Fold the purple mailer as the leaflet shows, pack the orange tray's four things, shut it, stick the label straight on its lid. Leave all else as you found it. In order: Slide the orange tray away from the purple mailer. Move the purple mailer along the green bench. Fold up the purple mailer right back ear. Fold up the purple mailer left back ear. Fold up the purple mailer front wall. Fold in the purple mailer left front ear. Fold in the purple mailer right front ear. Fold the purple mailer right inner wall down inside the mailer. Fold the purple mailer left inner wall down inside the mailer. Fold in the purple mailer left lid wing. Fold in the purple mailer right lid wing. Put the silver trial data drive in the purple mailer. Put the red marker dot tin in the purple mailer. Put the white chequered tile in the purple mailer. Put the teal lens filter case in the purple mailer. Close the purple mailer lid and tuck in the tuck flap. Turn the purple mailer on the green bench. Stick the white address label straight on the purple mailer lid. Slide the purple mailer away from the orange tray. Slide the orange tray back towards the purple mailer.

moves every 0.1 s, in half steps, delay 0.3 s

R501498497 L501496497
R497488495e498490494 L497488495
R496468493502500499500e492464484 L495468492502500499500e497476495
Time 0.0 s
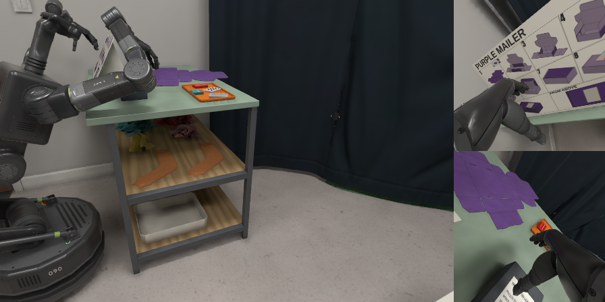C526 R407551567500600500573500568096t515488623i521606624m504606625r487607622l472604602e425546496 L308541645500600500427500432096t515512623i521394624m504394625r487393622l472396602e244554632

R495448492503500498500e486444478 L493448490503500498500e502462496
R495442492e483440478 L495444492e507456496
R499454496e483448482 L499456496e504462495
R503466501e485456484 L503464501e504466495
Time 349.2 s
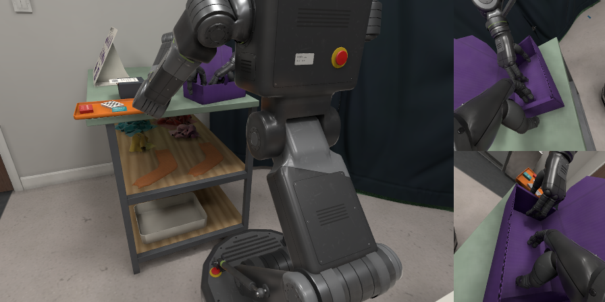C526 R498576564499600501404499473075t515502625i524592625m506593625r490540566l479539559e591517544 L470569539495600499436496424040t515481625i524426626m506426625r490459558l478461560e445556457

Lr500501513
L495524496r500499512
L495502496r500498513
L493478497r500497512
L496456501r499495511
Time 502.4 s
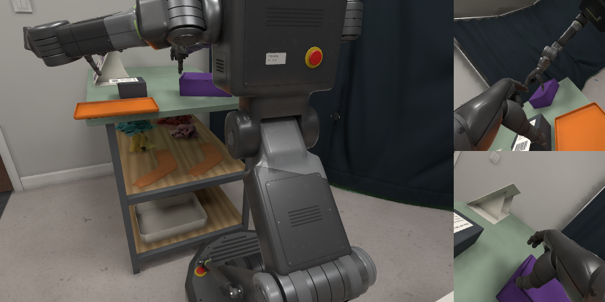C526 R445545560479587545463450578076t515501624i524592625m506592625r490540566l479539560e543514533 L390537514557574535437567461072t515512623i515395624m506456575r490460566l479461559e394515433

B515551480
B514546482
B512539484
B509532487
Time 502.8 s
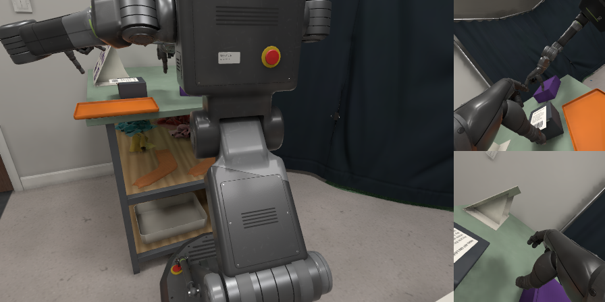C526 R427546565482587547469450581076t515501624i524592625m506592625r490540566l479539560e522514530 L369537523559574531434567465072t515512623i515395624m506456575r490460566l479461559e364515442

B506523491
B503513495
hold
hold
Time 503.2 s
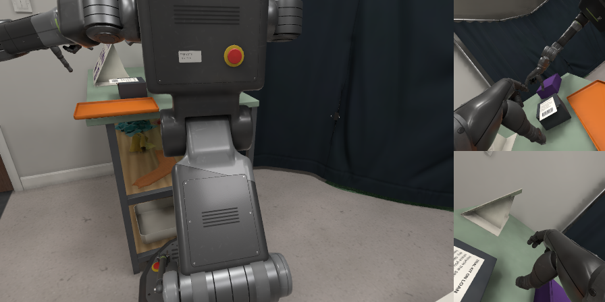C526 R417546568485587547472450582076t515501624i524592625m506592625r490540566l479539560e513514530 L358537529561574528433567468072t515512623i515395624m506456575r490460566l479461559e352514446

hold
hold
hold
hold
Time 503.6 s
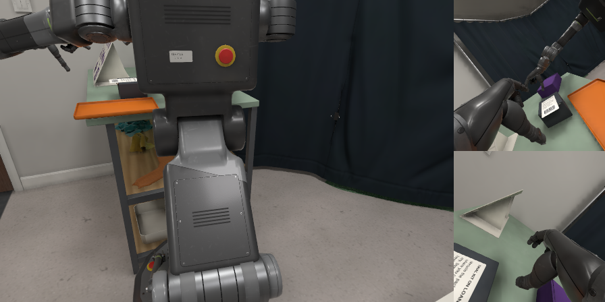C526 R416545569485587548473450582076t515501624i524592625m506592625r490540566l479539560e511514530 L356537530561574528432567469072t515512623i515395624m506456575r490460566l479461559e349514447

hold
hold
hold
hold
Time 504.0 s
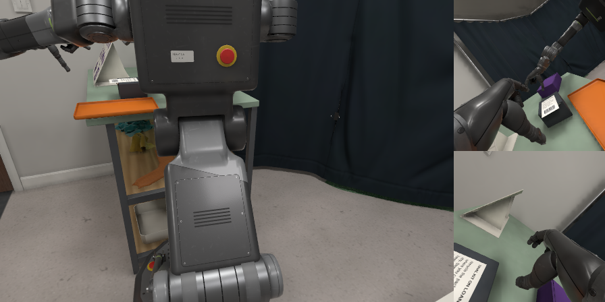C526 R415546569485587548473450582076t515501624i524592625m506592625r490540566l479539560e510514530 L355537530561574528433567469072t515512623i515395624m506456575r490460566l479461559e349515448

hold
hold
hold
hold
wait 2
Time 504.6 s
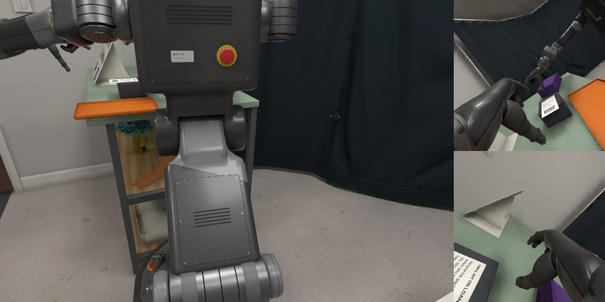C526 R416545569485587548473450582076t515501624i524592625m506592625r490540566l479539560e510514530 L355537530561574528432567469072t515512623i515395624m506456575r490460566l479461559e349515448

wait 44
Li502499500m499500508
Li505499500m499492527
Li507500501m499466546
Li506500501m501443541
Li502500500m501453523
Li502500500m500471503
Li501499500m500486499
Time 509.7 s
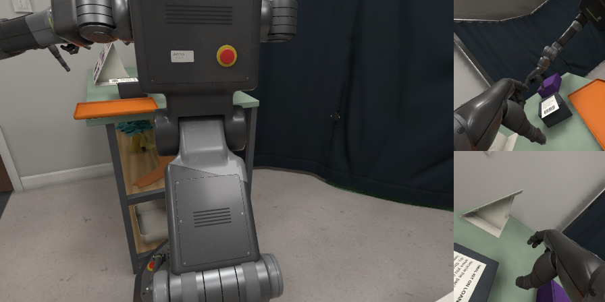C526 R416545569485587548473450582076t515501624i524592625m506592625r490540566l479539560e510514530 L355537530561574528432567469076t515512623i520394624m505449603r490460566l479461559e349515448

hold
hold
hold
R555492507496486493500t500505500i500494500m500495500
